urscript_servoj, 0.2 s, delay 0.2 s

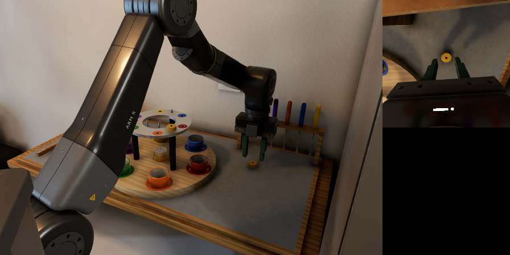R joints 51 49 66 0 64 -10, 385 -508 56, 0 0 -100, -65 -76 0, 40. Torso joints 462. Base. Camera -337 -146 511, 88 -21 -42, -23 -97 -1
servoj([0.8916, 0.8619, 1.1542, -0.0022, 1.1245, -0.1825])
rq_move(163)
set_torso([0.462])
set_base([0.000, 0.000, 0.0000])

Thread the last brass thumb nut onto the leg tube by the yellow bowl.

servoj([0.8917, 0.8961, 1.1737, -0.0023, 1.0715, -0.1826])
set_base([0.000, 0.000, -0.0001])
